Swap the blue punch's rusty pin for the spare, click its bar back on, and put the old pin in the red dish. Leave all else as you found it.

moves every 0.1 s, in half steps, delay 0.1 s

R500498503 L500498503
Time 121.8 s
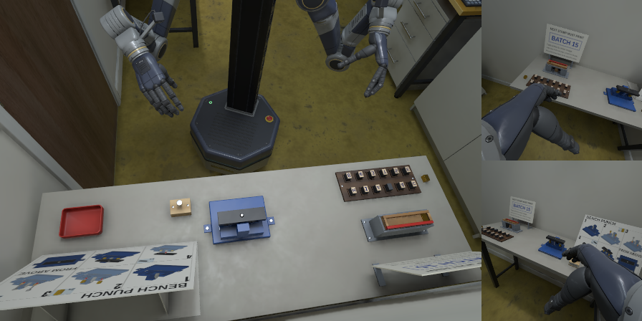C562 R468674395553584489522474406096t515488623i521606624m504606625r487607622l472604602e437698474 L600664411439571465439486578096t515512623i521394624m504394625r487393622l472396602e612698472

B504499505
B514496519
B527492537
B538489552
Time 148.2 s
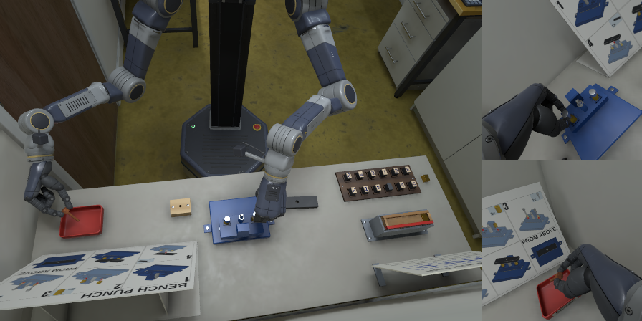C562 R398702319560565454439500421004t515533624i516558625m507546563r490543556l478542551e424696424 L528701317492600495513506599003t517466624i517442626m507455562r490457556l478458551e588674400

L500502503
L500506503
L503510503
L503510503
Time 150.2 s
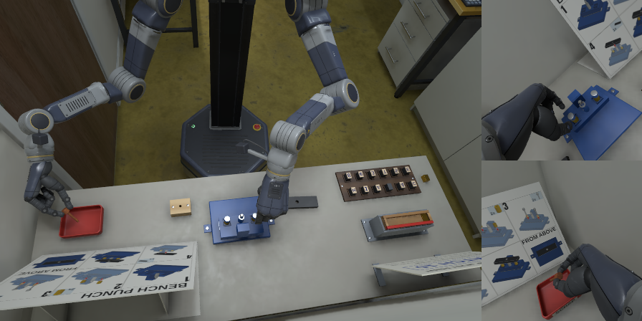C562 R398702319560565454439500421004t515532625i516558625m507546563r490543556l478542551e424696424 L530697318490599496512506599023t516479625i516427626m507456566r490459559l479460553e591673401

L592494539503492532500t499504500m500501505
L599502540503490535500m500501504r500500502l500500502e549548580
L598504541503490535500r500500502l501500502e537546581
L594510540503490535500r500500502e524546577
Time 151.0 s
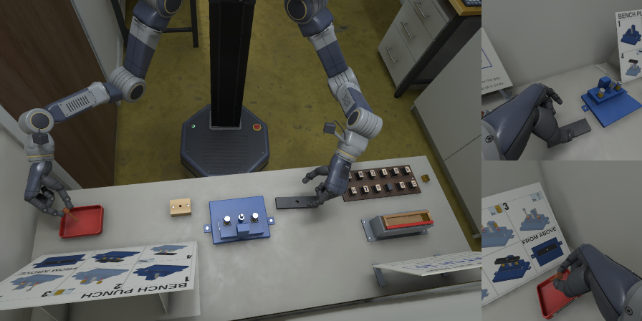C562 R398702319560565454439500421004t515532625i516558625m507546563r490543556l478542551e424696424 L566698333445583493494504600038t515490625i515416625m507457574r490459565l479461559e604692432

L536562511501492528500
L523552508502494518500
L513536504502496513500
L506518503
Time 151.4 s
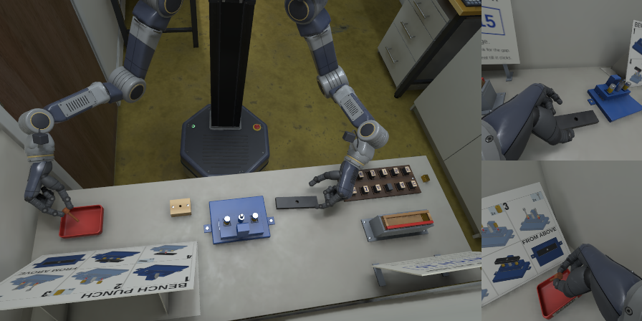C562 R398702319560565454439500421004t515532625i516558625m507546563r490543556l478542551e424696424 L574710336429570491488501599038t515490625i515416625m507457574r490460566l479461560e599699440

hold
Rt501511496i502489496
hold
hold
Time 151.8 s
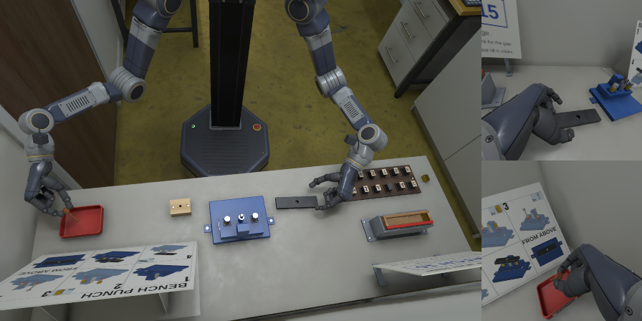C562 R398702319560565454439500421004t515532624i516558625m507546563r490543556l478542551e424696424 L575712336427568491488500599038t515490625i515416625m507457574r490460566l479461560e598700440

hold
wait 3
L499500501
hold
hold
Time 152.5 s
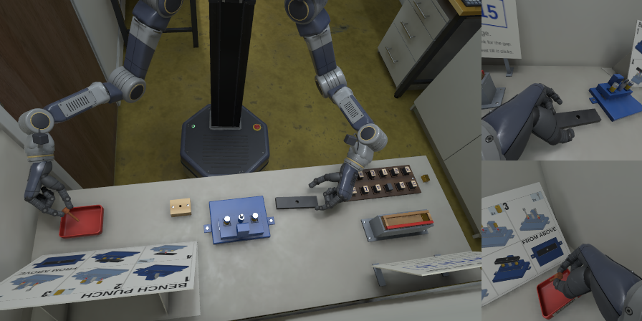C562 R398702319560565454439500421004t515532624i516558625m507546563r490543556l478542551e424696424 L575712336427568491488500599038t515490625i515416625m507457574r490460566l479461560e598700440

hold
L493512496500504500500t500496500i500505500
L486526492500510500500
L487528493500510500500t500496500i500505500
L491526495500506500500t500496500i500505500
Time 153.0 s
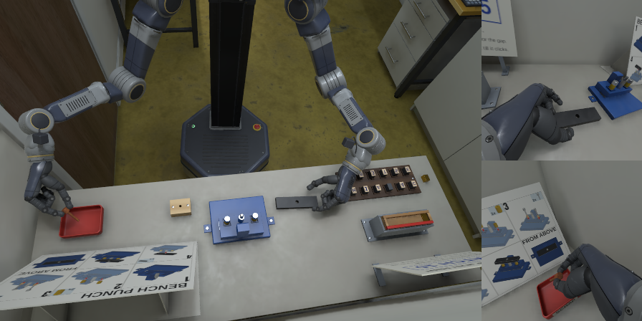C562 R398702319560565454439500421004t515532624i516558625m507546563r490543556l478542551e424696424 L573715335427568494491500600034t515487625i515420625m507457574r490460566l479461560e598700439

L497522497i500505500e503494494
L497516500500502500500t500496500i500505500
L500508503t500496500i500505500
Lt500496500i500505500
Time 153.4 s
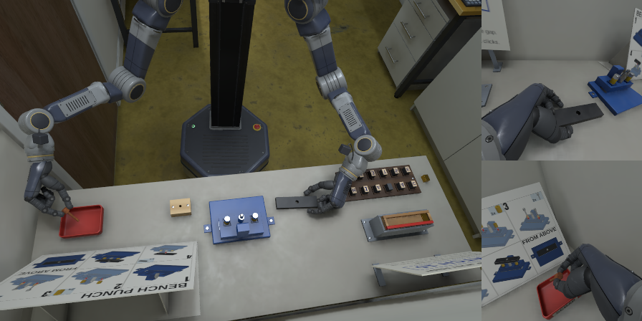C562 R398702319560565454439500421004t515532624i516558625m507546563r490543556l478542551e424696424 L572720334427568496495500600027t515483625i515426625m507457574r490460566l479461560e598699438

Lt500495500i500505500
Lt500495500i500505500
Lt500499500i500501500
Lt501485496i502515496m500500499r500500499l500500499
